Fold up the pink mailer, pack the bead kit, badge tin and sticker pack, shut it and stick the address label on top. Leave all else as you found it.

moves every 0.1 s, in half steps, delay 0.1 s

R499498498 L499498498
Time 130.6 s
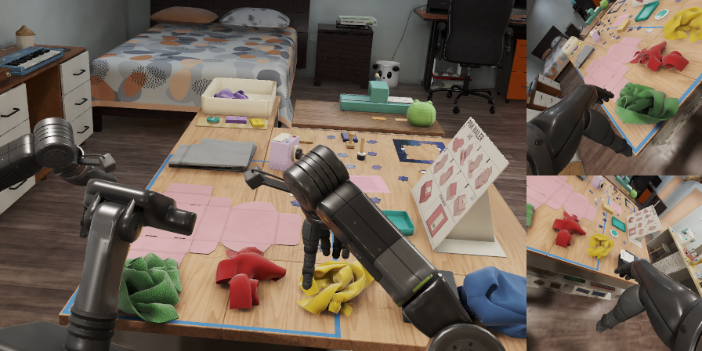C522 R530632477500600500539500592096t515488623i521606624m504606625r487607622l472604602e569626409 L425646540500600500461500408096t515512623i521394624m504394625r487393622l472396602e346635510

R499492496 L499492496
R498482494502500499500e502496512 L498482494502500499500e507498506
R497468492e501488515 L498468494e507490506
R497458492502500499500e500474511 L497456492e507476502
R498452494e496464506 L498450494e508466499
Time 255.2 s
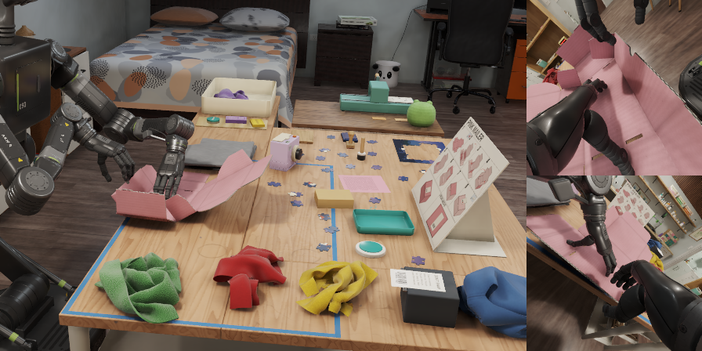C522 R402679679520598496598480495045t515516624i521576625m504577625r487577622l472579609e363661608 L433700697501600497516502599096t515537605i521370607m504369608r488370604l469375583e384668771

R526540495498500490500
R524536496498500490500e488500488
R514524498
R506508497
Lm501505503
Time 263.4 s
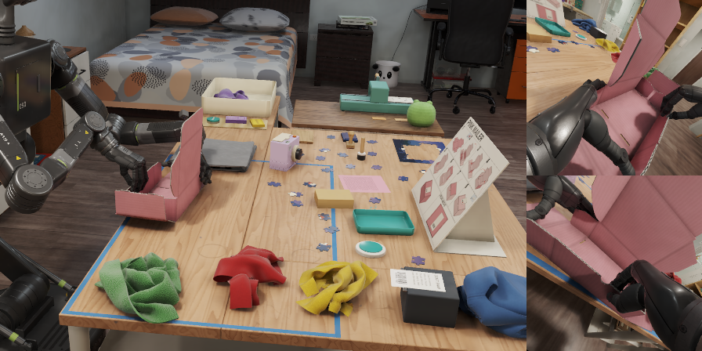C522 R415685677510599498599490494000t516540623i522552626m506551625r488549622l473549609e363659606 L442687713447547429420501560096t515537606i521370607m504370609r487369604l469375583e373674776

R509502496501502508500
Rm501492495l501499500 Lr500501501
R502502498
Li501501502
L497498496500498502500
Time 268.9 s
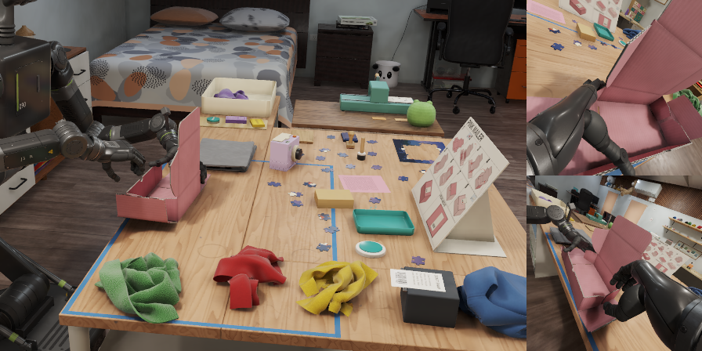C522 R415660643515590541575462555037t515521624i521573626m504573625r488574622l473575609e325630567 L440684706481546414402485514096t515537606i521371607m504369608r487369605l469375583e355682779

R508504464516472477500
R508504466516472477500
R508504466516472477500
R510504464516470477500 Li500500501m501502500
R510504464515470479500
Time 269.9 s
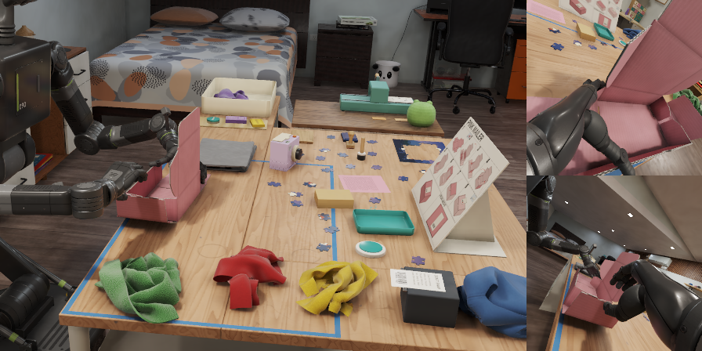C522 R420663624518566573521425562037t515521624i521573626m504573625r488574622l473575609e334650578 L440684706481546414402485514096t515537606i521370607m505370608r487369605l469375583e355682779

R505562491503490493500
R499546496
Li500501500
hold
R500498502 Lm499501500
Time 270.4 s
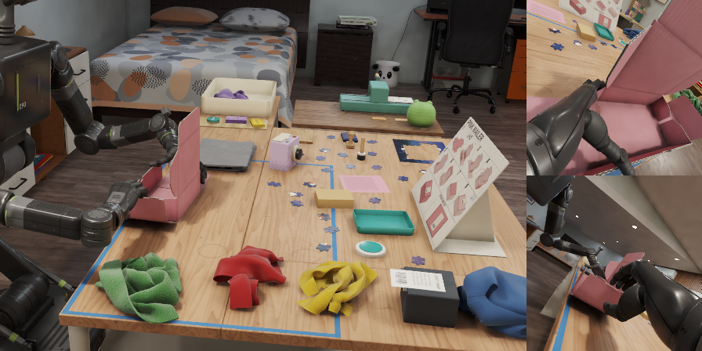C522 R421674621515561577511421560037t515521624i521573626m504573625r488574622l473575609e341653583 L440684706481546414402485514096t515537606i521370607m504370608r487369605l469375583e355682779

R501502504 Lm499501501
R497520515494500501500
R495536527488498502500 Lt494497502
R495530540488498502500
R502512546
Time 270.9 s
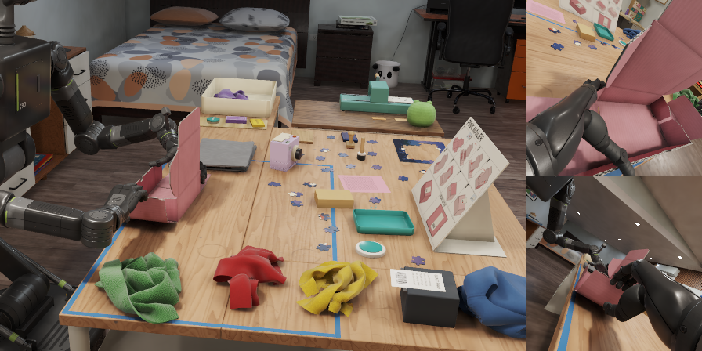C522 R420678624514565575512424564037t515521624i521573626m504573625r488574622l473575609e340654584 L440684706481546414402485514096t515537606i521370607m504370608r487369605l469375583e355682779

R505496552
R507486554
R512482555502500500500m500500501e507504507 Lm500501500
R516484554504500499500e512504510 Li500501501l500501500
R518490554500500500500
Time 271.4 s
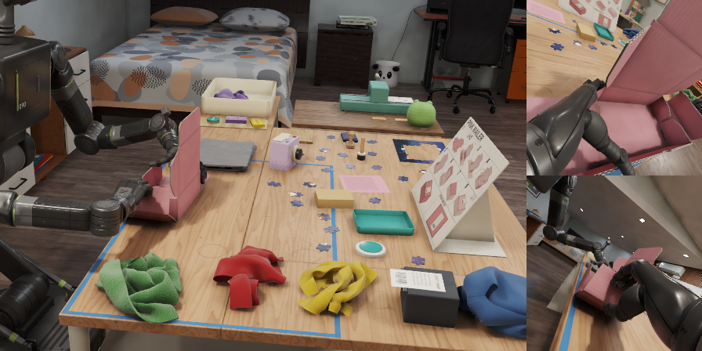C522 R422678637514567573512425566036t515521624i521572626m504573625r488574622l473575609e340657586 L440684706481546414402485514096t515536606i521370607m504370608r487369605l469375583e355682779

R517498550494500501500
R515502548486500502500 Lr501500499l500499499
R514502544478502504500
R511504541472502505500
R511504539468500506500m500500499
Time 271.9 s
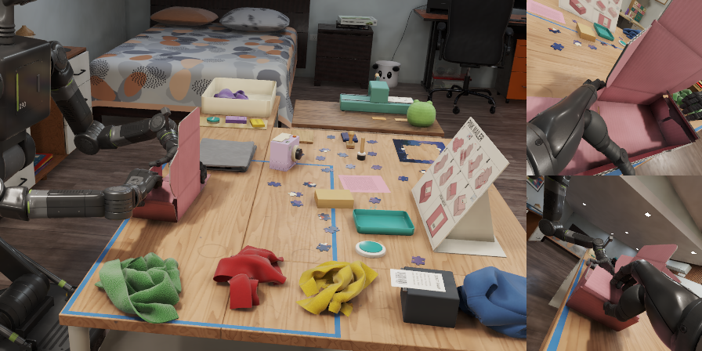C522 R426678649512573568513431572037t515520624i521572626m504573626r488574622l473575609e345657588 L440684706481546414402485514096t515536606i521370607m504370608r488369604l469375583e355682779

R509504539465500506500t500501501
R506502535465500506500
R504500522476500504500m500499500e521474492
hold
Rt500502500 Lr499500501
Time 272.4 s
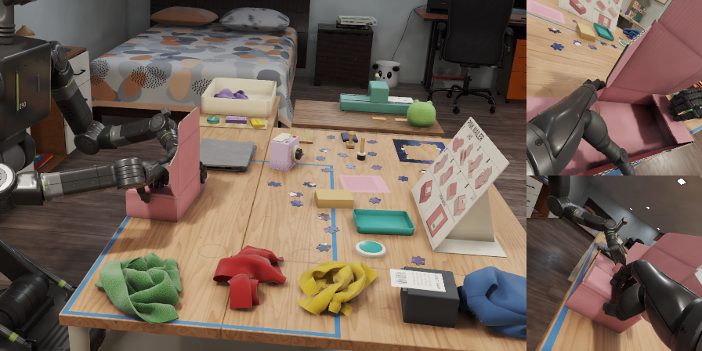C522 R428679657508589545515454588039t515520625i521573626m504574625r488574622l473575609e352650587 L440684706481546414402485514096t515536606i521370607m504370608r488369604l469375583e355682779

Rm500498500
R498502502498500500500t499503500 Lm501501501
R499510504486500502500t499503499
R499518508476500504500m501497500
R502520510470500505500
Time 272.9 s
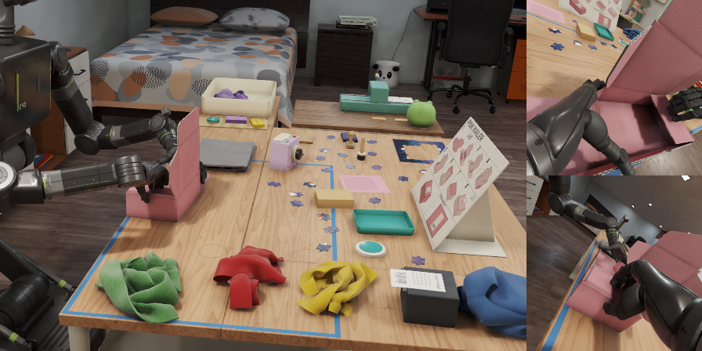C522 R428680657508591541516458589037t515521625i521573626m504574625r488574622l473575609e353649587 L440684706481546414402485514096t515536606i521370607m504370608r487369605l469375583e355682779

R500520510468500506500 Li499501500m500501500
R499520508468500506500 Lr501501500
R499518508472500505500 Li499500500
R501510506482500503500t501502500
Rm499500500
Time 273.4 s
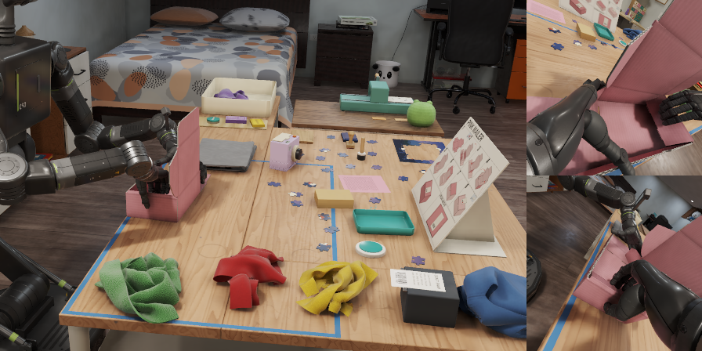C522 R428686658503599516518484597036t514521624i521573626m505572625r488574622l473575609e359645588 L440684706481546414402485514096t515536606i521371607m504370608r488370605l469375583e355682779

hold
Li500500501
R500500500500500500500t501508498i500495499m500498499r500497500l500497500 Lm499500501
R504506497496500501500t502523494i500487497m500493498r500493500l500493500 Li501500500r499499500
R507512495490500502500t504537487i499479494m500489497
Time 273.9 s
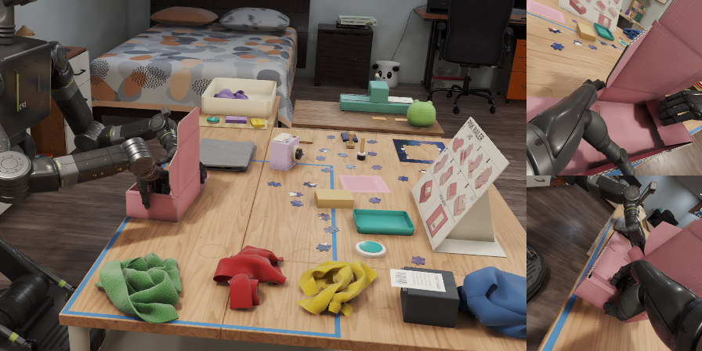C522 R428686658503599512518487598035t515522624i521572625m504572625r488572622l472574609e360644589 L440684706481546414402485514096t515536606i520370607m504369608r488370605l469375583e355682779

R509516494488500502500t504539484i499479493m500489496 Lm500501500
R509516496488500502500t504532486i499482494m500492498r500497500l500497500 Li500501500l500499499
R510518498488500502500t503524490i500483494m501493498r500495500l500496500
R512522498488500502500t502519493i500485495l500496500
Rt502515494i500490497m500497500 Li501502502m501500500l500501501
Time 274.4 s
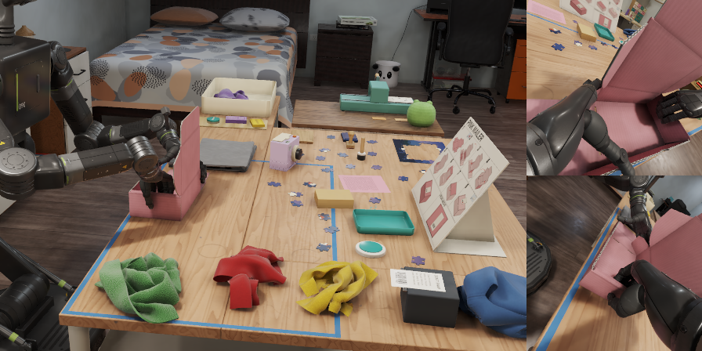C522 R430689656501600502518498598006t516540620i521561623m504562623r488564622l472566609e363643590 L440684706481546414402485513096t515536606i520369605m504370608r487369604l469374582e355682779

R506516499t501509497i499495499m500500501 Li501503502l501501502
Rt499502500i500500501m499503502 Li501503503l501502502
Rt499498501i500501501m500503501 Ll501502502
Rt498495502i500502501m500503501
Rt499498502i500499500m500499501l500497500 Li501503502l500499500
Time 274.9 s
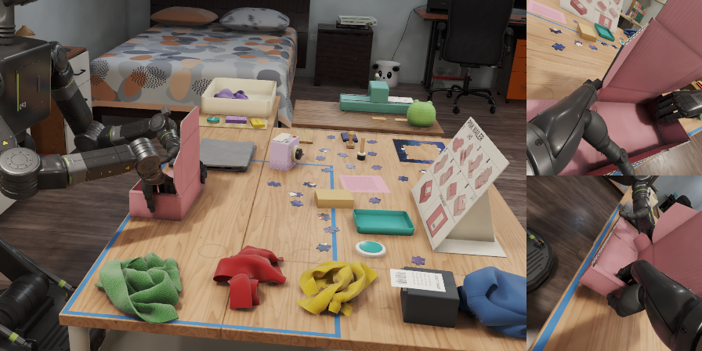C522 R431691656500600500518500598010t516538621i521562624m504564624r488563622l472564609e364643592 L440684706481546413402485513096t515536606i521370607m504370608r487369605l470376585e355682779

Rt499497501i500499500l500496500 Li501503502l500499499
R500500498t500497501i500499500m500499500
Rm500499500l500498500
Rt501508498i500494499m500497499r500498499
R497498494t502523492i499487496m500493498r500496499
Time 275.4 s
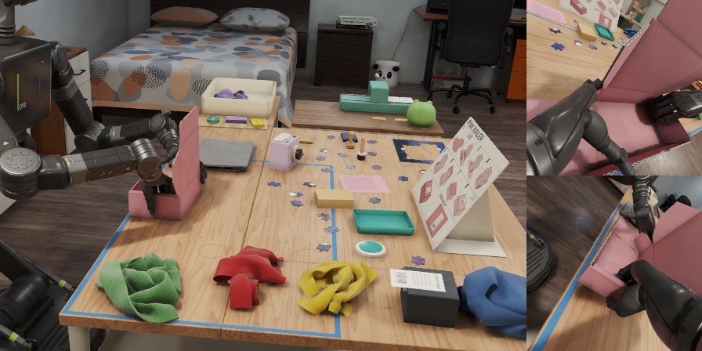C522 R431692656500600500518500598014t515533623i521562625m504563625r488563622l472561609e364643592 L440684706481546413402485513096t515536606i522371607m504370608r487369605l469376584e355682779

R497498492t504534483i499480492m500490496r500494498l500498500
R499498492m500491496l500497499 Li499502501
Rt504528485i499480492m501489496r500494498l501496499 Ll500501501
Rt504528485i499479491
R499498496 Ll500501502
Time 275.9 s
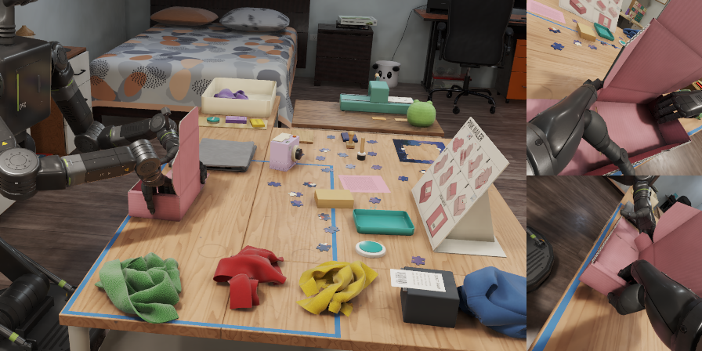C522 R431692654500600500517500599003t515541622i519559624m504560624r487560621l472560609e363643591 L440684705481546413402485514096t515536606i522371607m504370608r487369605l470376584e355682779

R499498492t505529484 Li499501501l500499500
R498500490 Ll500499499
R498500490
R498500490 Ll500499498
R498500488 Li500500501m499500500
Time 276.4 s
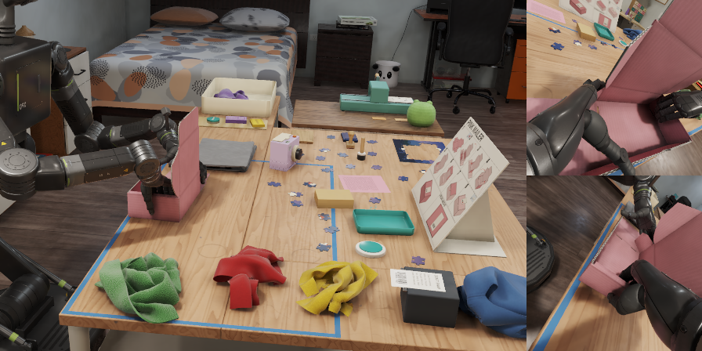C522 R430692653500600500517500599003t515541622i517558624m505559625r487560621l472559609e363643591 L440684705481546413402485514096t516536607i521371608m505370608r487369605l470376585e355682779

hold
Rt504529484i503479491l500498500 Lt493498501i499500500l500499498
R502500500 Li499500500
R501500506
R501502508i497482492l499497499 Li500500499l499497497
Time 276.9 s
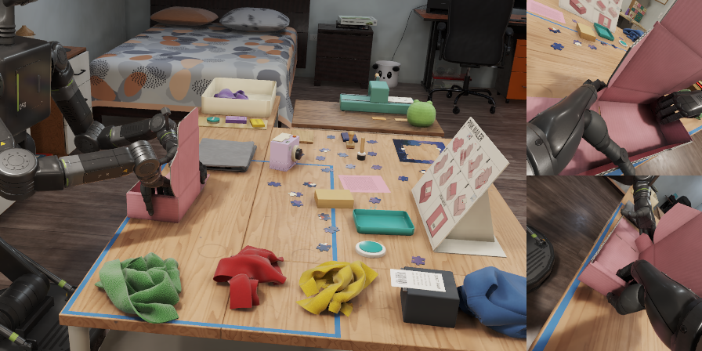C522 R431692652500600500517500598003t517540622i524558625m505558624r487559621l473559609e363643590 L440684705481546414402485514096t516536607i520370608m504370608r487369605l470378587e355682779

R499502506 Lt493498500i501500499l499497496
Rt501531483 Ll499496495
Ll499497495
Rl501497500 Ll500499499
L502494510l500501502
L506476521499502496500t493499501
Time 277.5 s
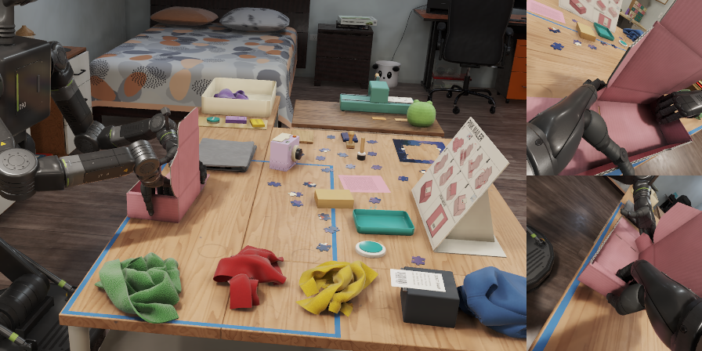C522 R431692653500600500518500598003t517539622i523557624m505558624r487558621l472558609e363643591 L440684705481546414402485514096t515536606i521370607m504370608r487369605l469374582e355682779

L510460535501502496500t495499501l500501501
L510450543503500493500t502501500
L501450540507500493500t506502499
Ri497482492r501497499l502498499 L493454530512500490500
L485458517518500487500t504501499
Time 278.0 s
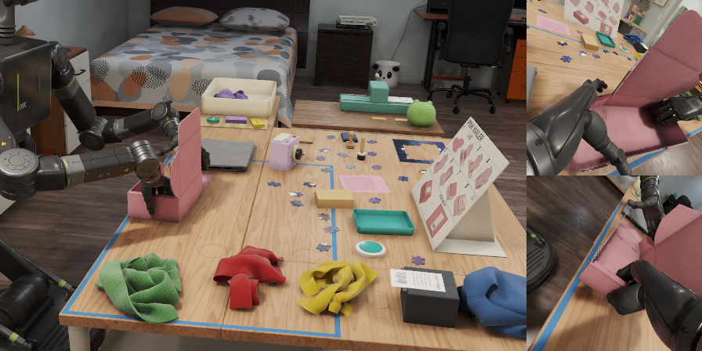C522 R431692653500600500518500598003t517540622i523557625m505558624r487558621l472557609e363643591 L441675714482549415402488514096t511535607i521370607m504370608r487369605l469375583e358679785

L479462506521500482500
L473464495525502479500
L469468485527502479500
L466470480529500479500
L464470478529500479500
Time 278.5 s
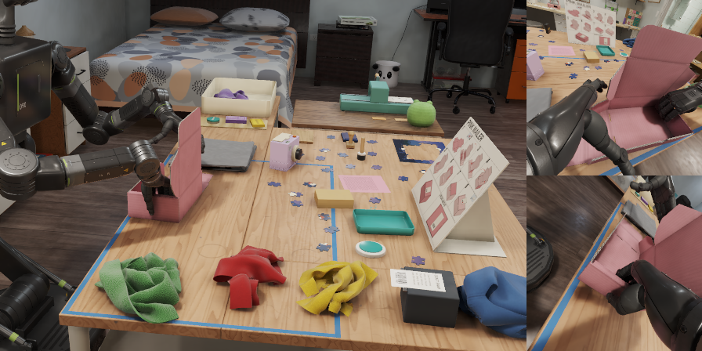C522 R431692653500600500518500598003t517540622i524557625m505558624r488558621l473557609e363643591 L436667715491568427401501513096t515536606i521370607m504370608r487369605l469375583e360676790

Rt501531483i496481491 L464468478528500477500
L466470480528500477500
L464470478528500477500
L464470478529500479500i501501501
L473478484522500484500
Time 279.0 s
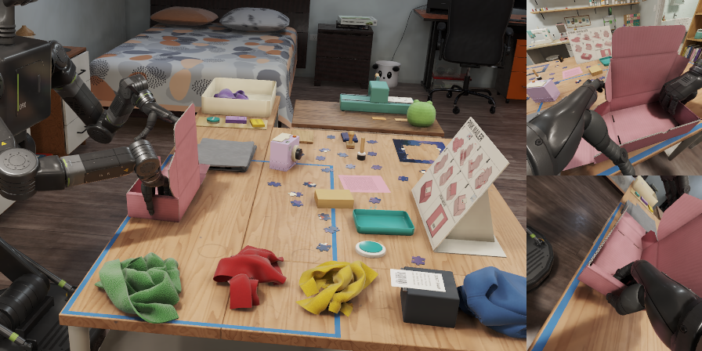C522 R431692653500600500518500598003t517539622i525557624m505558624r488558621l473557609e363643591 L428660710507585447402517514096t515536606i520370606m504370608r487369605l469375583e365674789

L486488492511502492500i501501502
hold
hold
Li501502501
hold
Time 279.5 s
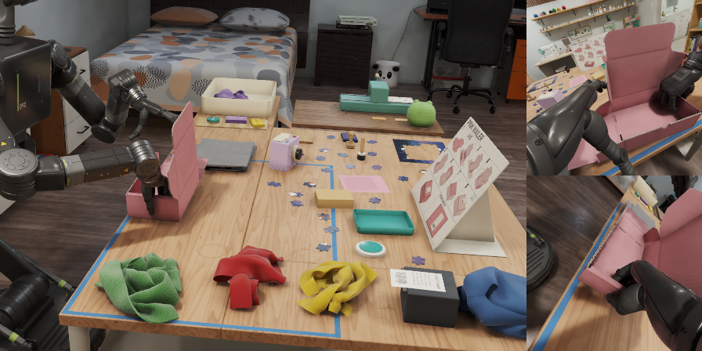C522 R431692653501600500518500598003t517539623i525556624m505558624r488558621l473557609e363643591 L425657709513589456404523516096t515536606i520370607m504370608r487369605l469375583e369673787

Li502501500
Ri494481491m499492496l502499499 L498498498
hold
hold
Rt501533481i491481490m501493497r500498500l500501500
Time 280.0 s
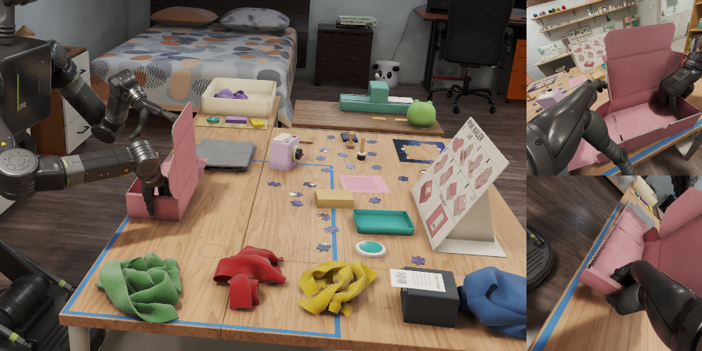C522 R431692653501600500518500598003t517538623i529555624m504557624r488558621l475556608e363643591 L425657708513589456404523516096t515536606i521371607m504370608r487369605l469375583e369673786

hold
Lt501500501i500499500l500500501
Rt502533482i495481491r501496499l500501500 Lt520487509i501497498m500498500
Lt551457510i503493495m500492500r500497499
Rt503533482l498501500 Lt565423495i503491494m501486499r498492497l497501501
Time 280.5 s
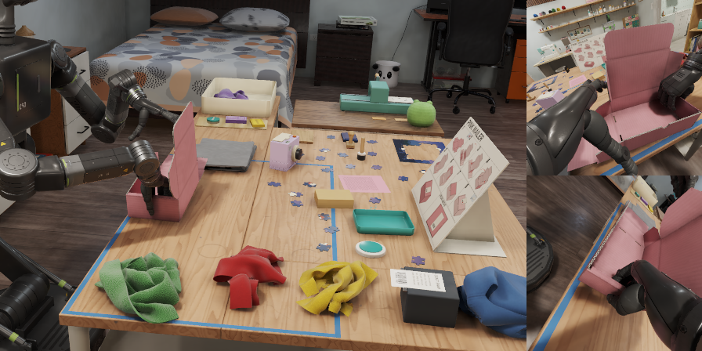C522 R431692653500600500518500598003t516539622i523556624m505558624r488558621l475558608e363643591 L425657708513589456404523516096t526531611i521369606m504368608r487369605l469376584e369673787

Lt546400472i504489492m501482495r496491496l493501500
Lt501400458m501486494r496492496l492500499
Lt476430467i503497497m500493496l493499498
Lt477468486l496498497
Lt489495502i498512512m499510509r500503503l498500499
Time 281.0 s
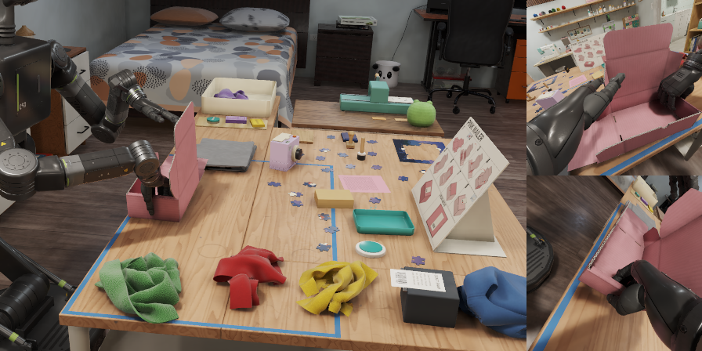C522 R431692653500600500518500598003t516539622i523557624m505558624r489558621l473559608e363643591 L425657708513589456404523516036t568403575i525357597m504347602r483357599l461378587e369673786

Lt492514512i493543528m499552524r501527517l500509508
Lt484528514i492574530m500595504r504578513l506546518
Lt472540507i497583516m502594465r507596475l514575496
Lt467542495i501561501m503557453r506571452l515570467
Rt504531482i496479489r500495498 Li501527496m502517468r504528458l506539458
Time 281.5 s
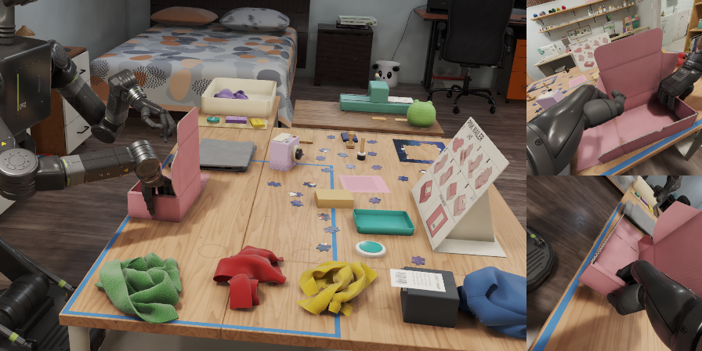C522 R431692653500600500518500598003t516540622i523557625m505558624r489559622l472559608e363643591 L425657708513589455404523516000t541431588i517436628m505450597r488449600l473440599e369673787

Lt487515494i500508498l504510474
Lt495504497m500501494r500501493l504501492
Rt503528486i496480491m500493497l501499500 L498500490502500500500t498502499r500500495l502500495
Rt502522490i495483492m500495497r500496499l501500500 L492508455510498498500t498502499m500500497l501499496
Rt502517493i498487495m500496498 L485516417516498497500
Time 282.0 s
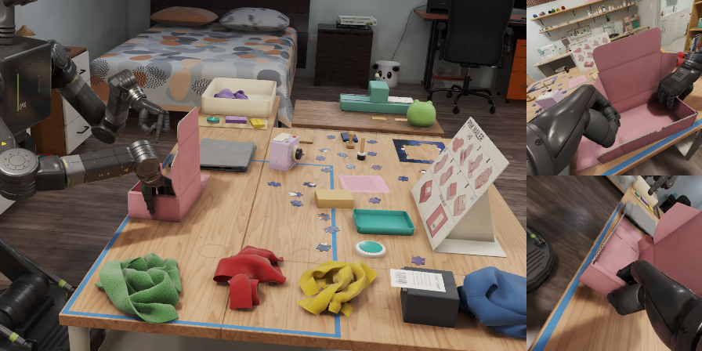C522 R431692653500600500518500598003t515540622i518558624m504558624r488558622l473559608e363643591 L425658707514589457404523517000t523455582i517451625m506457574r490460567l478462562e369673786

Rt503514495i504493498m500497499r500497499l500501500 L484520399520498497500t498500498
Rt503512496m500498499 L484520399520498497500t499500499
Rt502510496l499501501 L482520400520500497500e534492405
Rt501509497m500498499l499501501 L483520402520500497500e541476420
Rt501508497r500498499 L485522405517498495500e535474423
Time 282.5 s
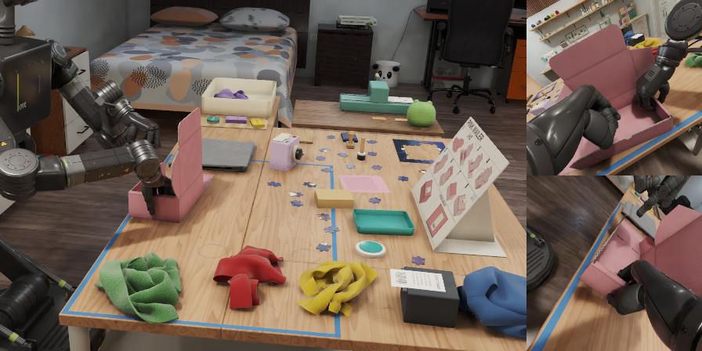C522 R431692653500600500518500598004t516539622i520558625m504559624r488558622l473560609e363643591 L421664682516595473404522519000t521456580i517452625m506457574r490460566l477461560e379674762

Rt500507498i500493498l500499500 L488524411513498496500e519482422
Ri500494498m500499500 L490530419510500498500
L494534432506500499500
Ri500493498m500498500r500499500l500499500 L497540448504500499500
L498538464
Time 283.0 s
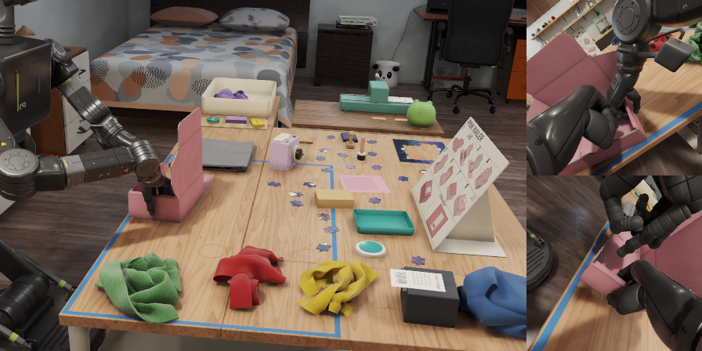C522 R431692653500600500518500598005t516539623i521558625m504559625r488558622l473560609e363643591 L420672661519597483405522521000t521456580i517452625m506457574r490460566l477461560e383670744

L499532482
Rr500498499l500499500 L499524496
L498526502
L499530504
L499538504
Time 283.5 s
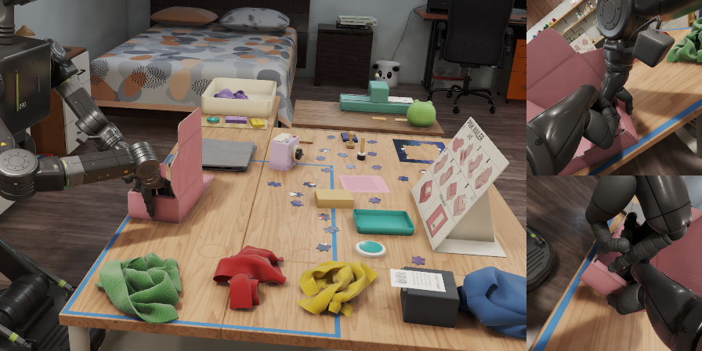C522 R431693653500600500518500598005t515538623i521558625m504559625r488558621l473558609e363643591 L420677657521596483405524520000t521456580i517452625m506457574r490460566l477461560e380671741

L499544504
hold
L501540504
Li500501500
hold
Rt502507498i499494498r500499500l500499500 Lm500499501
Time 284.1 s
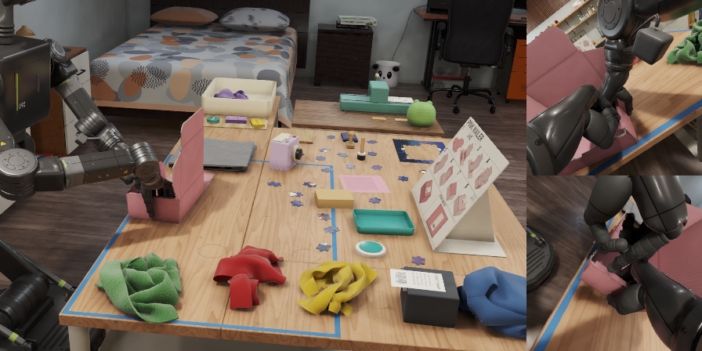C522 R431693652500600500518500598005t515538623i521558625m504559625r488558622l473558609e363643591 L420677657522596481405526520000t521456580i517452625m506457574r490460566l477461560e380672742

Rt501505498i499495498m500499499
Rt501504499
Rt501503500i500496499
Rm500499500
Ri500497499
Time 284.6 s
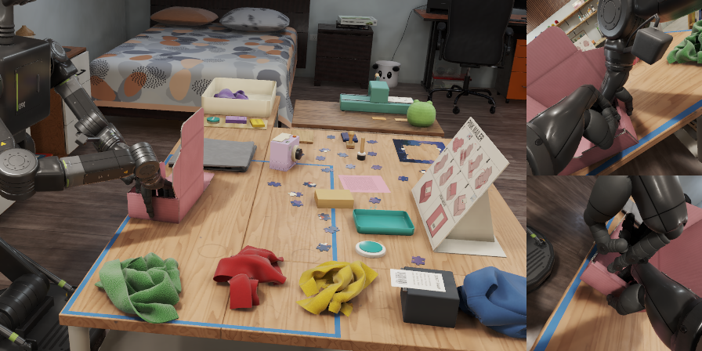C522 R431693653499600500518500598006t515537623i520558625m504559625r488558622l473557609e363643591 L420677657522596481406526520000t521456580i517452625m506457574r490460566l477461560e380672742

Rt501504499i500496499 Lm500498501
hold
hold
hold
Rt500503499i500497499 L501516504m499499502e507496503
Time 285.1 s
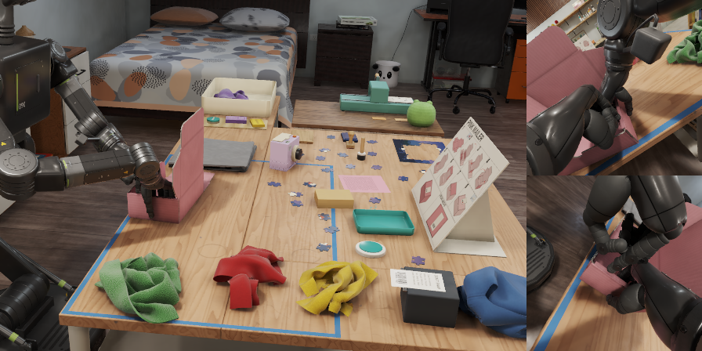C522 R431693653499600500519500598006t516537624i520558625m504559625r488558622l473557609e363643591 L420678656522596481406526520000t521456580i517452625m507456574r490460566l477461560e380672742

Rt500501500i500499500r500499500 L501492504
Rt500499500i500501500m500501500r500501500l500501500 L500472502
Rt500499500i500502500m500502500r500502500l500502500 L500458502
Rt500498500i500502500m500503500r500503500l500503500 L499468504m500501500
Rt500498500i500503500m500503500r500503500l500503500 Lm501501499
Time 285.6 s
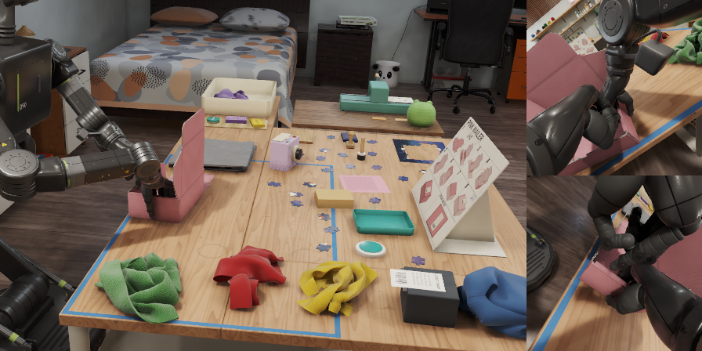C522 R431692653500600500518500598009t515535624i521560626m504560625r488559622l473558609e363643591 L420673657519597484405522521000t521456580i517452624m506455576r490460566l477461560e382670740

R498498502t500494500i500506500m500506500r500508500l500508500
Rt500492500i500507500m500506500r500508500l500508500 L498498502
Rr500506500l500508500
hold
hold
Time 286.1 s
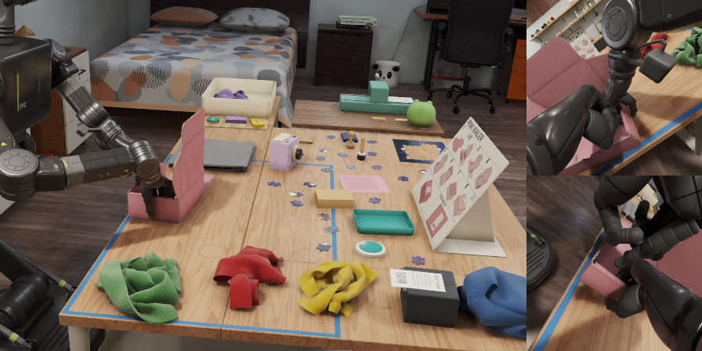C522 R431692653500600500518500598024t515528624i521567626m504567625r487568622l473568609e363643591 L420672657519597484405522521000t521456580i517453624m507456575r490460566l477461560e383669739

R497498505 L499498504
hold
hold
hold
R501498504t500497500i500502500m500503500r500502500l500503500 L497480543
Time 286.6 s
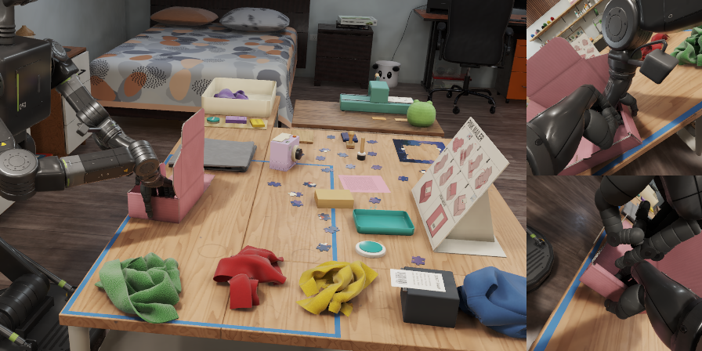C522 R431692653500600500518500598026t515527624i521568626m504567625r487568622l473570609e363643591 L420672657519597484405522521000t521456580i517453624m507456575r490460566l477461560e383669739

R501498508t500491500i500508500m500508500r500508500l500508500 L495462586e511502561
R502498512t500486500i500513500m500513500r500512500l500513500 L496454606500500498500e513500575
R502498512t500483500i500517500m500517500r500513500l500517500 L499454608499498496500e509498576
R502498510t500482500i500518500m500518500r500516500l500516498 L502458605499496492500e505498576
R502498510500498500500t500486500i500514500m500514500r500515500l500511497 L505460607500494490500e502494581
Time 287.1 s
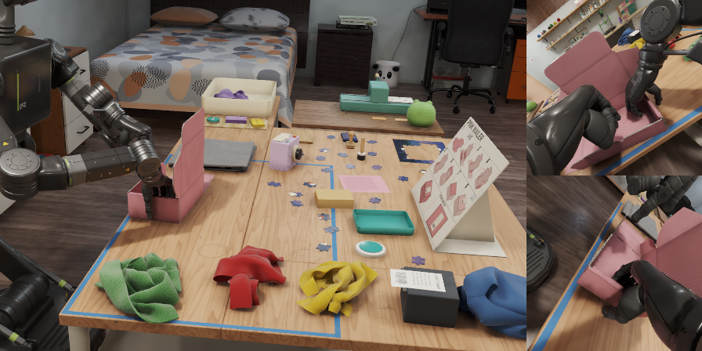C522 R431692655500600500518500598057t515511624i521583626m504583625r487581622l472587610e364643592 L419662679521596483405524520000t521456580i517453624m507456575r490460566l477461560e384670753

R502500510t500491500l500506498 L509462606501492486500e497494584
R502498510 L511462608501492482500e490490591
R502498510 L513466607498490480500e483488598
R502498510 L511468598498490480500
R502498510 L507478564500492486500
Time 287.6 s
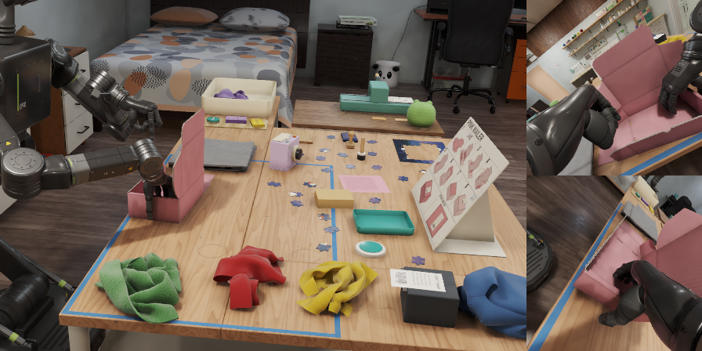C522 R432692657500600500517500599079t515499624i521594626m504594625r487594622l473594607e365643593 L423653706536592484409538512000t521456580i517453624m507456575r490460566l477461560e382668776

R501498508
R501498508500498500500
R501500506
R501498508 L498498500
R502498510
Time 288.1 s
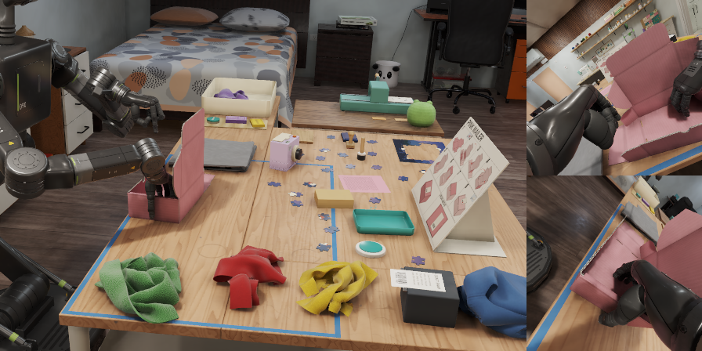C522 R433692660500600500516500599079t515499624i521594626m504594625r487594622l473595607e367644595 L424651712541590485410542510000t521456580i517453624m507456575r490460566l477461560e380667784

R502498510
R502498510
R503498508
R501498508500498500500
R501502506
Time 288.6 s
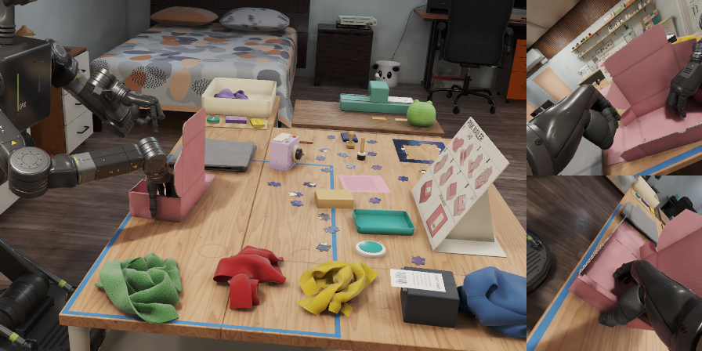C522 R434692662500600500516500599079t515499624i521594626m504594625r487594622l473595607e368644597 L423651712541590485410542510000t521456580i517453624m507456575r490460566l477461560e380666784

R499504506
R498504502
hold
hold
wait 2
R497496492500502500500t500501500i500499499m500497500r500498500l500497501
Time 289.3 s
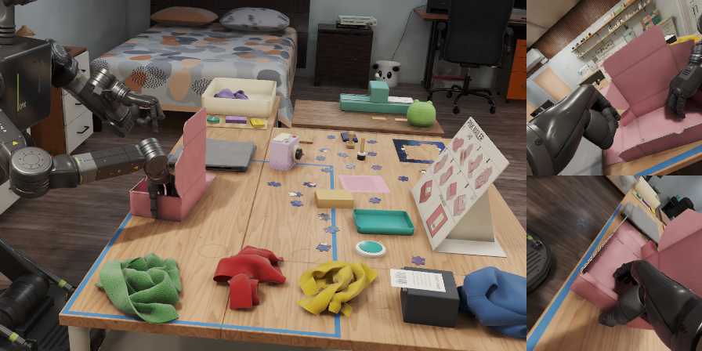C522 R434693663500600500515500599079t515499624i521594626m504594625r487594622l473595607e368644597 L423651712541590485410542510000t521456580i517453624m507456575r490460566l477461560e380666784

R497494482500504500500i500497500m500495500r500496500l500495502
R496492476500506498500i500496500m500495500l500495502e491490481
R496492476i500495500m500495500r500496500l499495501
R496492478500504500500m500495500r500496500
R497494480500506502500i500496500m500495500r500496500
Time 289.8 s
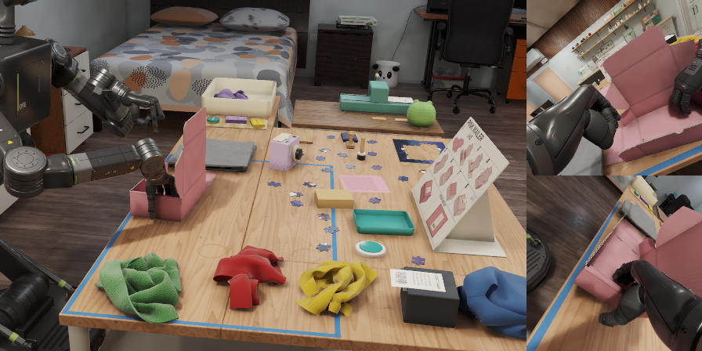C522 R433692658501600500518500598073t515500624i521589625m504588625r487590622l473587610e366643594 L423651712541590485410542510000t521456580i517453624m507456575r490460566l477461560e380666784

R496494489500504500500i500495500m500495500r500496500l500497499
R497496496i500495500m500495500r500496500
Ri500495500m500495500r500496500l500497500
Ri500495500m500495500r500495500l500495500
Ri500495500m500495500r500495500l500495500
